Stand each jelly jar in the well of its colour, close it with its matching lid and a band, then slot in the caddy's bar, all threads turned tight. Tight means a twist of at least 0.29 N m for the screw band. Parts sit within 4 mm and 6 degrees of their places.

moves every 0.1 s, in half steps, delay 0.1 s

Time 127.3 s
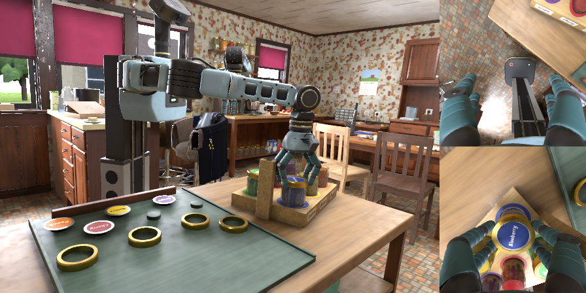C511 R553557441500600500401500488055t519466630i519537631m481537631r481465631e477494436 L513520550500600500473500404112t519566631i519434631m481434631r481566631e524477624

R498522502500592500500r500550476
R498522500500606502500
R498524502500612502500
R498524502500614500500
R498524502498614500500
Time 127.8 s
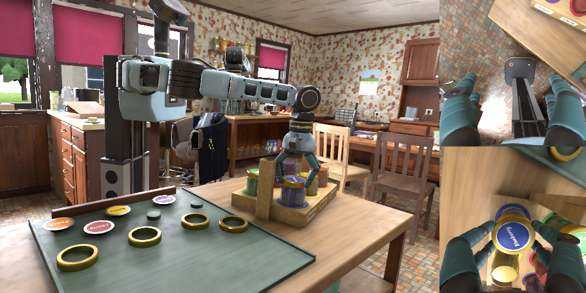C511 R553557441500600500419500559055t519466630i519537631m481537631r481465631e478494436 L513520550500600500473500404112t519566631i519434631m481434631r481566631e525478624

R498524502500614500500
R500524502500614502500
R500524502500614502500
R500524502498612502500
R500526502498600502500
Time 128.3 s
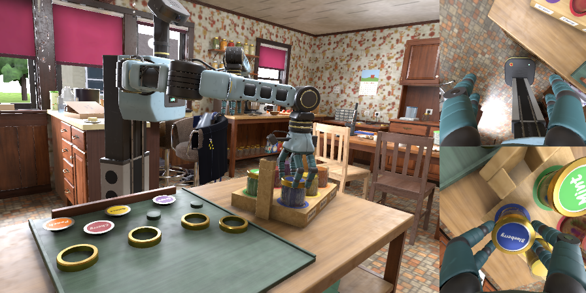C511 R553557441500600500482500598055t519466630i519537631m481537631r481465631e478495436 L512520550500600500473500404112t519566631i519434631m481434631r481566631e525478624

R500524500500584502500
R500524500500574502500
R502526500500570502500
R502526500500570502500
R502524500500572502500
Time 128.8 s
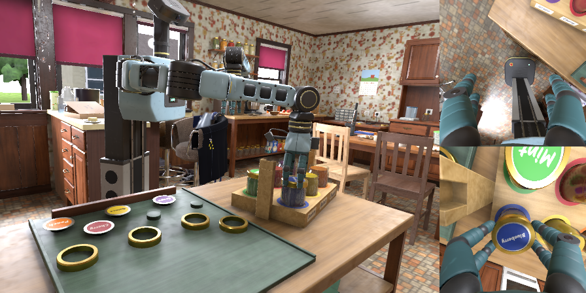C511 R553557442500600500546499589055t519466630i519536631m481537631r481465631e478495436 L512519550500600500473500404112t519566631i519434631m481434631r481566631e524478624

R502524500500572502500
R502526500500572502500
R502526500500570502500
R500526500500568502500
R502502496500484498500
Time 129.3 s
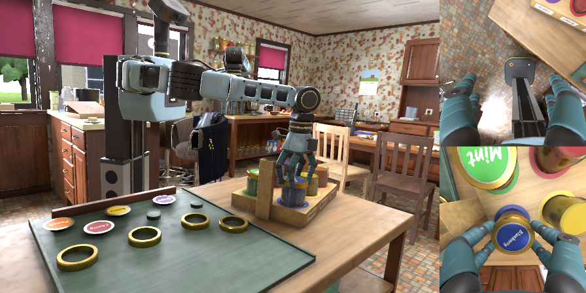C511 R553557442500600500583499555053t519466630i519535631m481537631r481465631e478495436 L512519550500600500473500404112t519566631i519434631m481434631r481566631e525478624

hold
R504502496
hold
hold
R502502502t499528492i500458484m500457484r500543484
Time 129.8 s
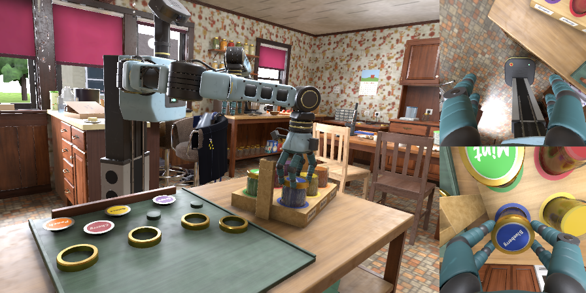C511 R553557441500600500574500568053t520466630i519535631m481537631r481464631e477495436 L513519550500600500473500404112t519566631i519434631m481434631r481566631e524478624

R502498502t500511498i500483497m500482497r500518497
R502496502t500499500i500501500m500501500r500499500
R502488502t500497500i500503500m500503500r500497500
R500472502t499496500i500505500m500505500r500496500
R500450502t499494501i500506500m500506500r500495500
R498422502t498494501m500504500
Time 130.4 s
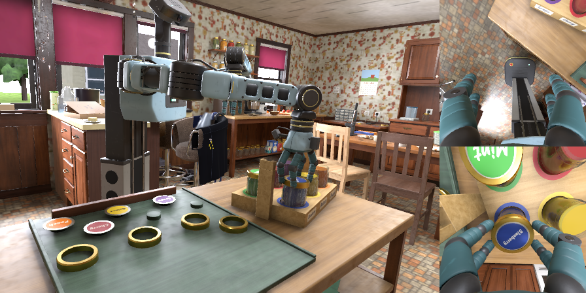C511 R554555441500600501573500568061t520462630i519539631m481540631r481461631e477494436 L513520550500600500473500404112t519566631i519434631m481434631r481566631e524478624

R494404500t499496501i500502500m500501500r500498500
R475404494500498500500t499499500
R453420486500494500500t500501500
R422442476500490502500
R397458468500488502500
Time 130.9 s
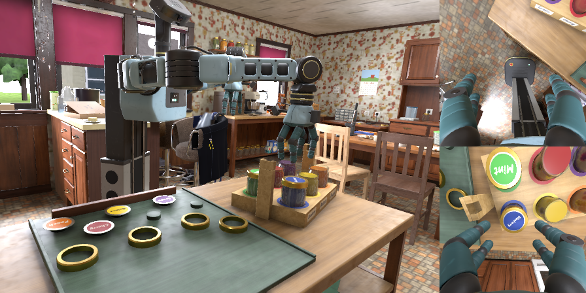C511 R550536440501600500572499570069t519457631i519543631m481543631r481457631e471487431 L513520550500600500473500404112t519566631i519434631m481434631r481566631e524478624

R381474463500486502500
R375488461500484502500
R375504461500484502500
R375514461500484502500
R375520461500484502500
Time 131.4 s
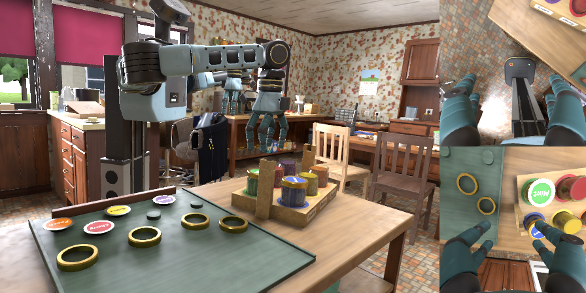C511 R525532432501600500564499577069t519458631i519543631m481543631r481457631e447488419 L513520549500600500473500404112t519566631i519434631m481434631r481566631e524478624

R375524461500484502500
R375532463500484502500
R377540465500484504500
R381548465500484504500
R383554465500484502500
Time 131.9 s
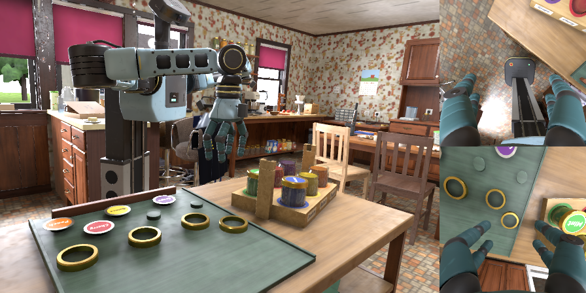C511 R499539423501600500554500584069t519458631i519543631m481543631r481457631e420491417 L513520549500600500473500404112t519566631i519434631m481434631r481566631e524478624

R385556467500484502500
R385554467500486502500e392512536 Le500500502
R385554467500486502500
R387554466500486502500
R387554466500486502500
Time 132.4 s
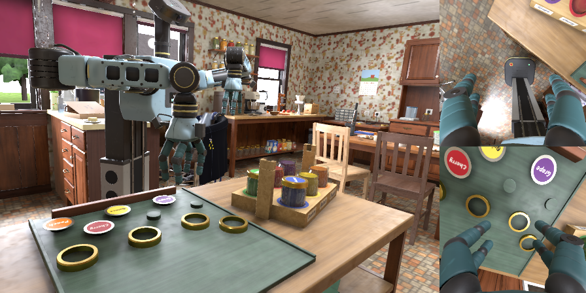C511 R474551416501600500545500590069t519458631i519543631m481543631r481457631e396493425 L513520549500600500473500404112t519566631i519434631m481434631r481566631e524478624

R385554467500486502500
R385554467500486500500e424498560 Le500500502
R387552466498486500500e434498561
R389552466498486500500e442498557
R393550468498486500500e454496550
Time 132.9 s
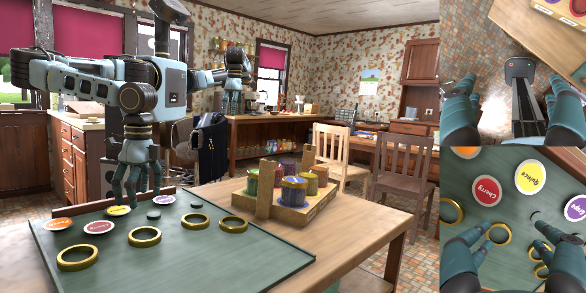C511 R452562409500600501536499593069t519458631i519543631m481543631r481457631e382492436 L513520549500600500473500404112t519566631i519434631m481434631r481566631e524477624

R410544475500488502500e465496539
R432534481500492502500
R461520491
R482508495498498500500
hold
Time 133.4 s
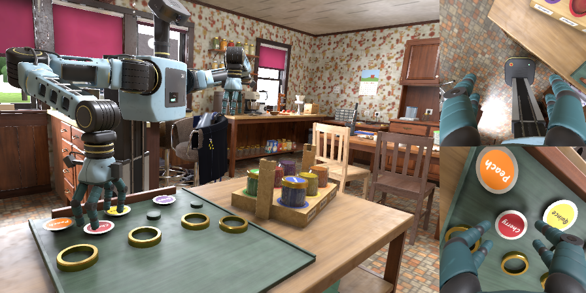C511 R435571403500600501528499596069t519458631i519543631m481543631r481457631e375492444 L513520549500600500473500404112t519566631i519434631m481434631r481566631e524477624

hold
hold
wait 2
R500498504
hold
hold
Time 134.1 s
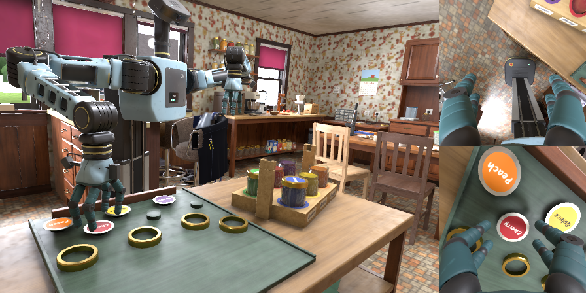C511 R434571403500600500528500596069t519458631i519543631m481543631r481457631e375491444 L513520549500600500473500404112t519566631i519434631m481434631r481566631e524477624

hold
R498508504
R498518504
R498528504
R498528502
R498524502
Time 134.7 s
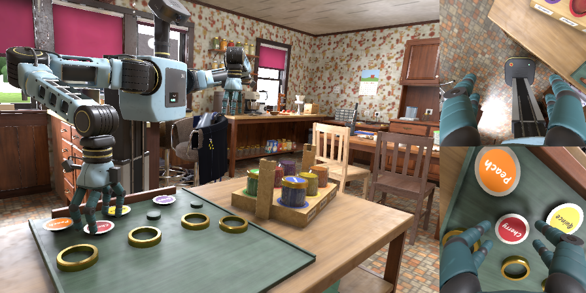C511 R434575403500600500528500596069t519458631i519543631m481543631r481457631e375492443 L513520549500600500473500404112t519566631i519434631m481434631r481566631e524477624

R498516502
R500508502
hold
hold
hold
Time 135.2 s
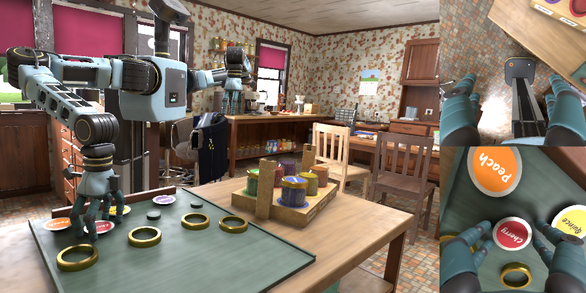C511 R434578403500600500528500596069t519458631i519543631m481543631r481457631e376492442 L513520549500600500473500404112t519566631i519434631m481434631r481566631e524477624

R498498502500498500500t500511500i500488500m500488500r500512500
Rt500502500i500497500m500497500r500502500
R498498502500496500500t500504500i500496500m500496500r500504500
R498498502500494500500t500505500i500495500m500495500r500505500
R498498502500494500500t500505500m500495500r500505500
R498498502500494500500t500505500m500495500r500505500
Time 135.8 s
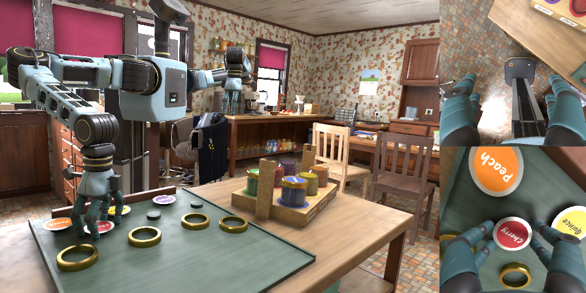C511 R434578403500600500525500597054t519466631i519535631m481535631r481464631e376492442 L513520549500600500473500404112t519566631i519434631m481434631r481566631e524477624

R498498504500492500500t500501500i500499500m500499500r500501500e500506502
R500494504500490500500
R509480511500492500500
R524464520500494500500
R551454538500492500500
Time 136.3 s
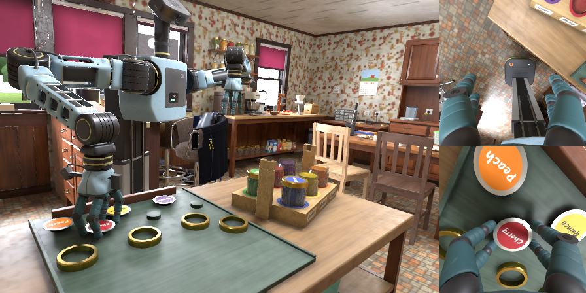C511 R435576404500600500519500598052t519467631i519534631m481534631r481466631e376492443 L513520549500600500473500404112t519566631i519434631m481434631r481566631e524477624

R578454556500490500500e520500474
R598458571500488500500e535506461
R606462576500488498500e550508450
R608464578500488498500e562506443
R610464578500488498500e576508438
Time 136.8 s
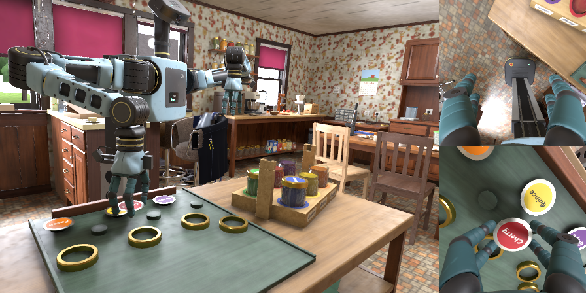C511 R453567416499600500512500599052t519467631i519534631m481534631r481466631e384492434 L513520549500600500473500404112t519566631i519434631m481434631r481566631e524477624

R610464578500486500500e587510435
R608464578500486500500
R608466578502486500500
R608466580502488498500
R608466578502488498500
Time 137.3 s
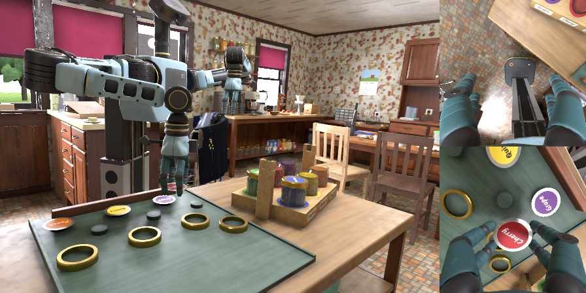C511 R475560431499600499503501600052t519467631i519534631m481534631r481466631e400493423 L513520549500600500473500404112t519566631i519434631m481434631r481566631e524477624

R608466580502488498500
R610464578500486498500
R610464580500486498500
R610464580500486498500e641482507
R608466578502488498500e638480520
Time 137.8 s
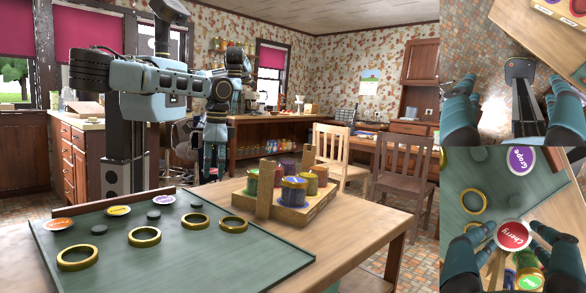C511 R502552449499600499492500600052t519467631i519534631m481534631r481466631e436491417 L513520549500600500473500404112t519566631i519434631m481434631r481566631e524477624

R608472578502488498500e635478532
R610478578500488498500
R612486580500486498500
R612494580500486498500
R610504578502486498500
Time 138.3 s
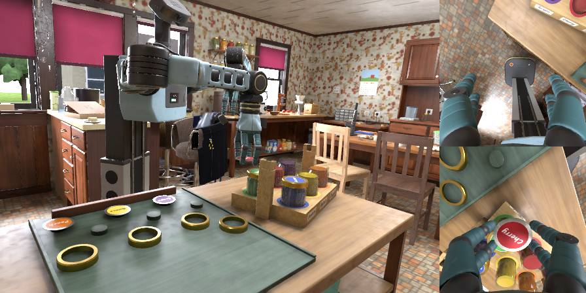C511 R526547466499600500483500599052t519467631i519534631m481534631r481466631e465488426 L513520550500600500473500404112t519566631i519434631m481434631r481566631e524477624

R606510574502488498500
R587516562500490496500
R564520547500492496500
R536518525
hold
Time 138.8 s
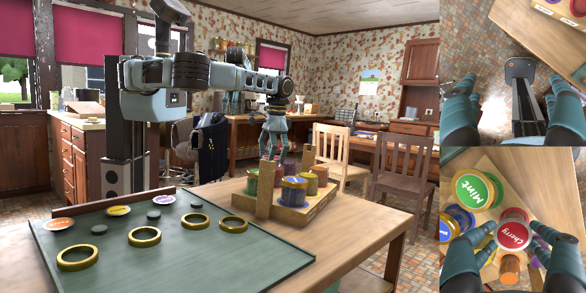C511 R545550480499600500475500597052t519467631i519534631m481534631r481466631e481490440 L513520550500600500473500404112t519566631i519434631m481434631r481566631e524477624

hold
hold
hold
hold
hold
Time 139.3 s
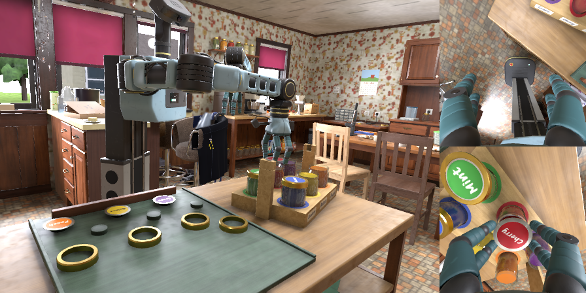C511 R547551480500600500475500597052t519467631i519534631m481534631r481466631e481490440 L513520550500600500473500404112t519566631i519434631m481434631r481566631e524477624

hold
R498500498
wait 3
R496506500
R496516500
R496522498
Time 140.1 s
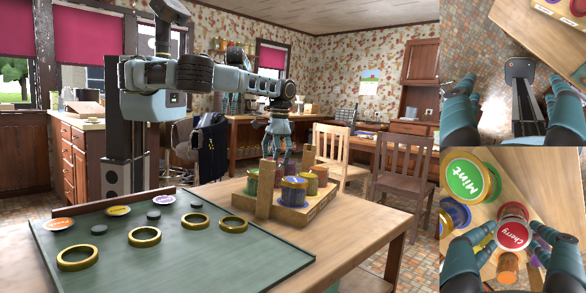C511 R547552480500600500475500597052t519467631i519534631m481534631r481466631e481491440 L513520550500600500473500404112t519566631i519434631m481434631r481566631e524477624

R496522500
R498518500
R498512500
R498506500
hold
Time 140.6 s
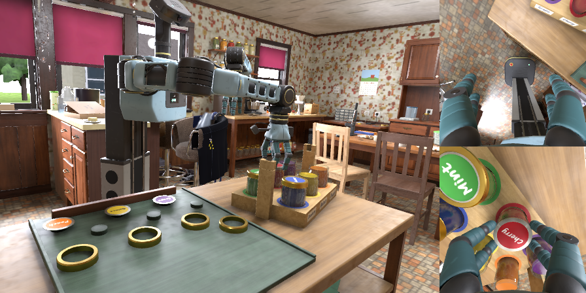C511 R547556479500600500475500597052t519467631i519534631m481534631r481466631e481492440 L513520550500600500473500404112t519566631i519434631m481434631r481566631e524477624

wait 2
R498500500
R498502500i500501500m500501500
R498498500t500498500i500502500m500502500r500498500
R496490500t500495500i500505500m500505500r500495500
R489474493500498500500t500489500i500510500m500510500r500489500
R477460482500496500500r500491500
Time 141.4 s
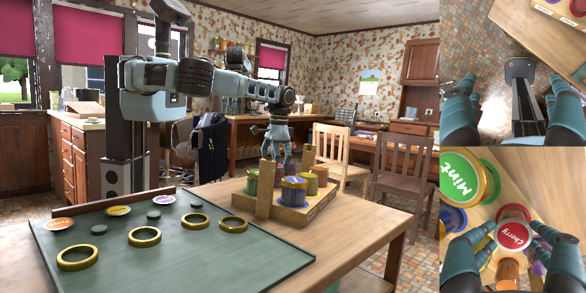C511 R546556479500600500475500597057t519464631i519537631m481537631r481463631e481492439 L513520550500600500473500404112t519566631i519434631m481434631r481566631e524477624

R455450459500494500500i500506500m500506500
R433448439500492500500
R416448422500488500500
R407448415500488502500
R405454413500486502500
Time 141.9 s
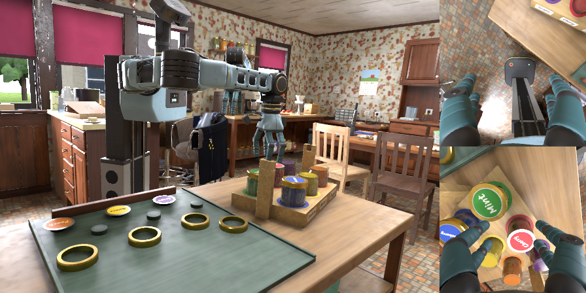C511 R535545468501600500469500595072t519456631i519544631m481544631r481456631e466488427 L513520550500600500473500404112t519566631i519434631m481434631r481566631e524477624

R403464411500486502500
R401480409500486502500
R401494409500486502500
R401510409498486502500
R401522409498486502500
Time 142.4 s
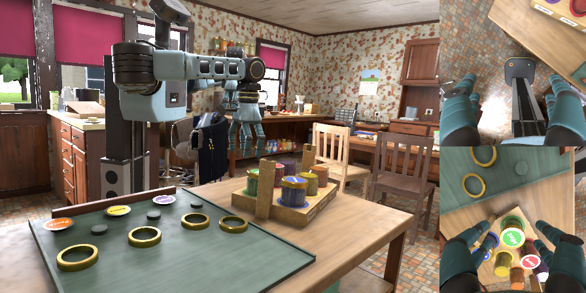C511 R514540449501600501460500591072t519456631i519544631m481544631r481456631e441489417 L513520550500600500473500404112t519566631i519434631m481434631r481566631e524477624

R401530411498488502500
R403534411500488502500
R403536411500486502500
R403536411498486502500
R403536413498486502500
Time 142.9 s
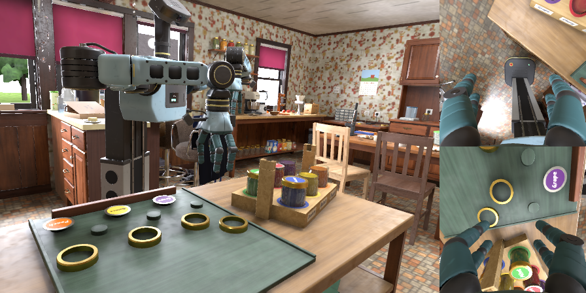C511 R494547429501600501451500587072t519456631i519544631m481544631r481456631e415492418 L513520549500600500473500404112t519566631i519434631m481434631r481566631e524477624

R403536415498488502500e408512529 Le500498500
R405536413498488502500
R405534413498488502500
R405536413498486500500
R403534413498486500500
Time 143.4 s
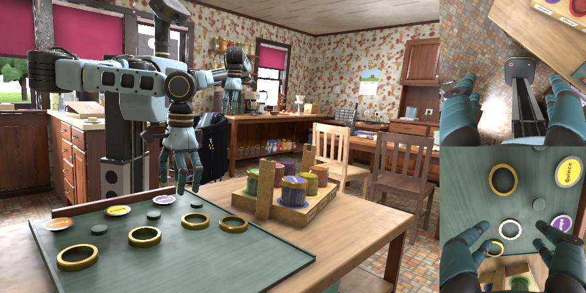C511 R473555410500600500442500582072t519456631i519544631m481544631r481456631e397494425 L513520549500600500473500404112t519566631i519434631m481434631r481566631e524477624

R403534413500486500500e448504532
R403534413498488502500e460506527
R405536415498488502500e471506520
R405536415498488500500e479502516
R407534415498486500500e483502513
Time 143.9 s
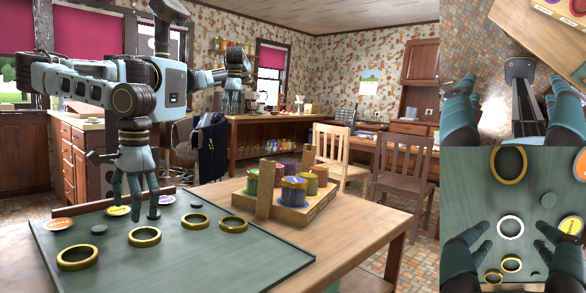C511 R453563391500600501435500576072t519456631i519544631m481544631r481456631e388495431 L513520549500600500473500404112t519566631i519434631m481434631r481566631e524477624

R412532418498488500500e492504507
R425530432498490500500
R444526448498492500500
R468516470
hold
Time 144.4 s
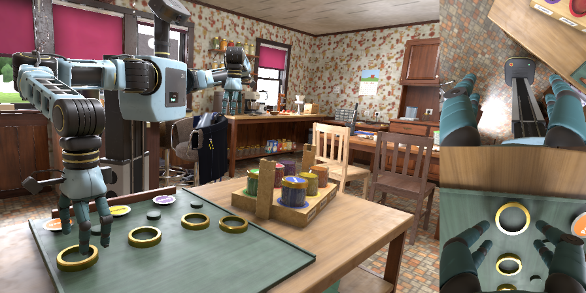C511 R436570376501600501429500570072t519456631i519544631m481544631r481456631e387495431 L513520549500600500473500404112t519566631i519434631m481434631r481566631e524477624

hold
hold
hold
hold
hold
R500498504
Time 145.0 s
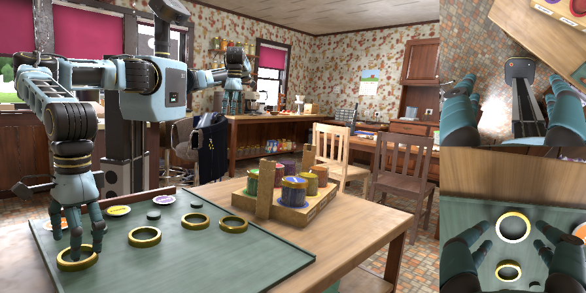C511 R435571375500600500428500570072t519456631i519544631m481544631r481456631e387495431 L513520549500600500473500404112t519566631i519434631m481434631r481566631e524477624

hold
R500498504
hold
hold
R498508502
R498520502
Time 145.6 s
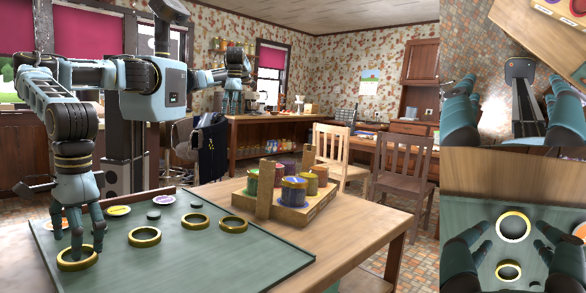C511 R435571375500600500428500570072t519456631i519544631m481544631r481456631e387495431 L513520549500600500473500404112t519566631i519434631m481434631r481566631e524477624

R498530502
R498532502
R500528502
R500520502
hold
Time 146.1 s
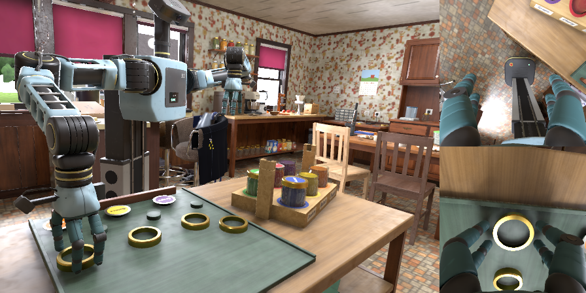C511 R436577375500600500428500570072t519456631i519544631m481544631r481456631e389495430 L513520549500600500473500404112t519566631i519434631m481434631r481566631e524477624

hold
hold
R498498504500498500500t500506500i500494500m500494500r500506500
R498498504500496500500t500502500i500497500m500498500r500502500
R498498502500494500500t500507500i500489500m500489500r500511500
Rt500505500i500495500m500495500r500505500
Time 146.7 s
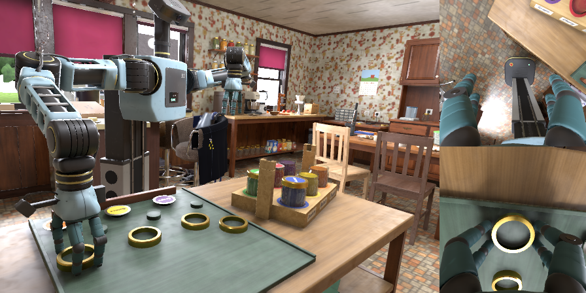C511 R435578375500600500427500568065t519459631i519540631m481541631r481460631e389495430 L513520549500600500473500404112t519566631i519434631m481434631r481566631e524477624

R498498502500494500500t500505500i500495500m500495500r500505500
R500494504500494500500t500501500i500498500r500502500
R505478508500490500500t500507500i500487499m500488499r500512499e494504504
R513462517498486500500t500514498i500477496m500478496r500522496
R535450537500466500500t500518497i500472494m500473494r500528494
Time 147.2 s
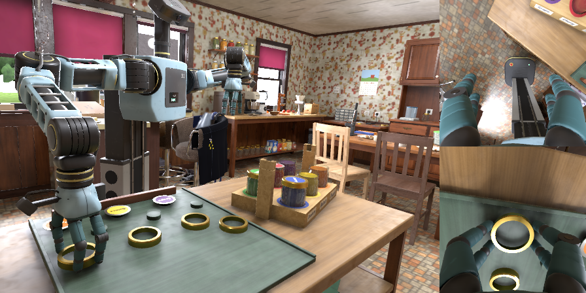C511 R436575376500600500423500564058t519463631i519537631m481536631r481463631e388496431 L513520549500600500473500404112t519566631i519434631m481434631r481566631e524477624

R559450560500446500500
R578454578500430500500e500496500
R589460588500422500500t499516497e511498491
R593462591500418500500e519502487
R593464591502416500500
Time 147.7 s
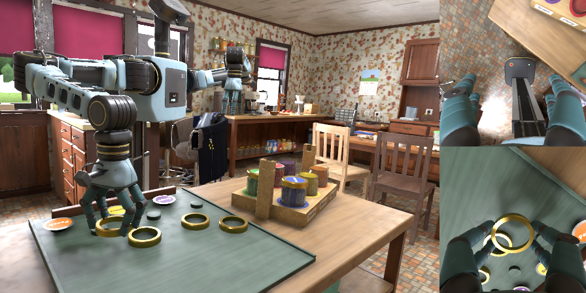C511 R450566389500600499404500526056t519464631i519536631m481535631r481464631e388494431 L513520549500600500473500404112t519566631i519434631m481434631r481566631e524477624

R593464593502414500500
R593464593502414500500
R593464593502414500500
R595464593502416498500
R593466593502416498500
